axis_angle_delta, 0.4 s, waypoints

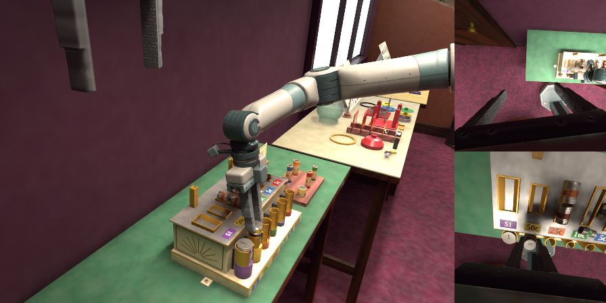R 583 27 140, -20 4 -98, -20 -98 0, 30. L 686 376 585, 0 0 -100, 0 -100 0, 128. Base. Camera 431 725 673, 29 -86 -43, -94 -33 4

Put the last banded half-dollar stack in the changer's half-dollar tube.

right position: -0.1 0.0 -1.5; gripper: 4.2
left position: 0.0 0.0 0.0
base: 0.0 0.0 0.0
